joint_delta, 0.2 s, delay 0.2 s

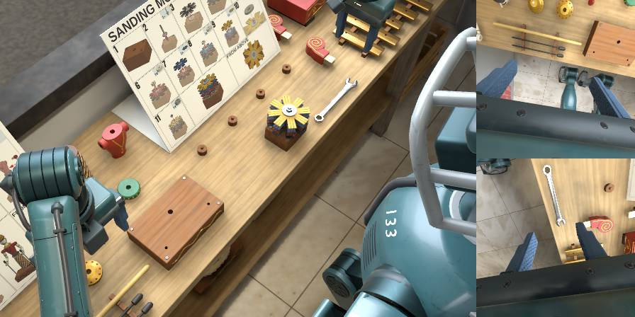R joints 125 69 -111 106 -75 99 126, 409 -358 196, 0 -1 -100, 100 -1 0, 60. L joints 111 60 -86 95 103 -111 38, 442 332 254, 0 0 -100, 0 -100 0, 110. Torso joints 254. Base. Camera 93 438 952, 34 -44 -83, -77 -63 2

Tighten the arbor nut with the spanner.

R501498502499503503501500 B500500500
